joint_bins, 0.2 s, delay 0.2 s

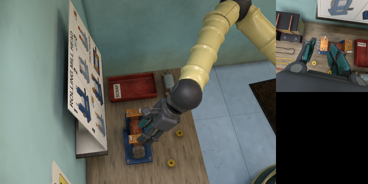R joints 150 66 48 113 -91 -80 -109, 709 -444 235, 48 -16 -86, -47 -88 -9, 46. Torso joints 415. Camera 898 -49 1143, -22 -51 -84, -89 45 -4

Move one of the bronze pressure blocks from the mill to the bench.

125 130 125 130 125 133 125 105 128
